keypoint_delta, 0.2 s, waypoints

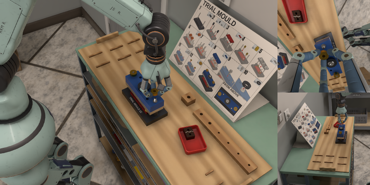R 41 699 616, 0 100 0, -93 0 38, 21, tips 0 -18 146, 16 9 147, -17 9 147. Base. Camera 848, -1 75 66, 100 2 0

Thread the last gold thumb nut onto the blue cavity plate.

R501502495486500506514500495t500508496i488495495m512494494 B500500500
